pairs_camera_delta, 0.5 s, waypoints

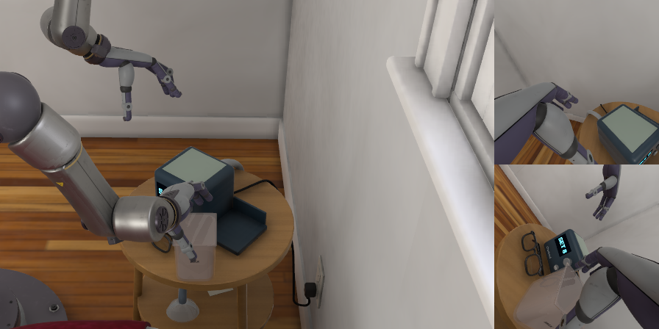R -109 125 1338, 37 57 73, -2 -78 62, 106, tips 16 -12 136, 28 115 137, 5 116 138, -18 116 134. L -210 -135 1471, 29 88 37, -75 45 -49, 106, tips 17 12 136, 28 -115 137, 6 -116 138, -18 -116 134. Camera 1025, 4 -79 -61

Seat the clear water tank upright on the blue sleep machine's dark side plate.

R: position x=+0 y=+10 z=+8 rotation rx=-0.1 ry=+0.1 rz=+0.0 thumb thumb_x=+0 thumb_y=+3 thumb_z=+1 index index_x=+0 index_y=-3 index_z=+1 middle middle_x=+0 middle_y=-3 middle_z=+0 ring ring_x=+1 ring_y=-3 ring_z=+0
